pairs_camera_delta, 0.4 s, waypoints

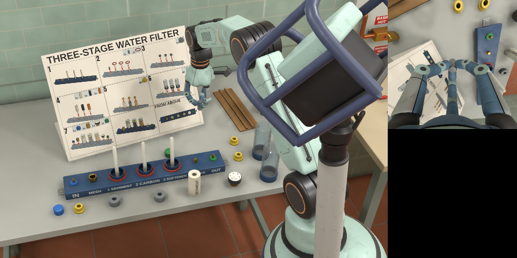R 20 -91 1780, 0 76 65, -46 58 -67, 11, tips 0 -13 146, 13 7 147, -11 6 146. Base. Camera 1266, 1 -76 -65

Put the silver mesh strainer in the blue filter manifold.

position x=-140 y=+29 z=-41 rotation rx=+0.0 ry=+5.2 rz=+4.7 grip=-11 thumb thumb_x=+0 thumb_y=+8 thumb_z=-4 index index_x=-11 index_y=-7 index_z=-6 middle middle_x=+11 middle_y=-6 middle_z=-6 | base forward=+0 left=+0 turn_left=+0.0
